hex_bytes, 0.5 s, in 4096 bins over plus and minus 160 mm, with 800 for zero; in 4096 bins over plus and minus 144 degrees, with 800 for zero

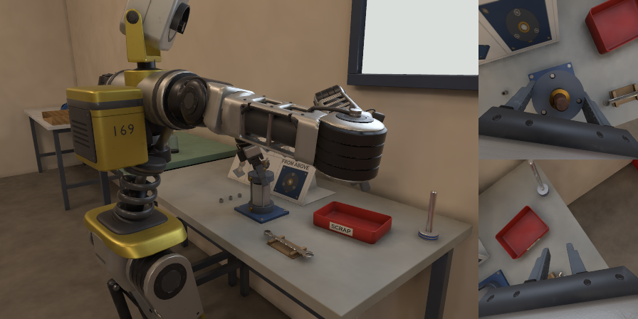R 276 275 777, 39 91 11, 28 0 -96, 32. L 65 353 1066, 33 94 5, 14 0 -99, 84. Base. Camera 473, 0 26 96, 100 2 0

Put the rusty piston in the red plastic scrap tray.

800800800800800800B479067E04F7800800800551800800800
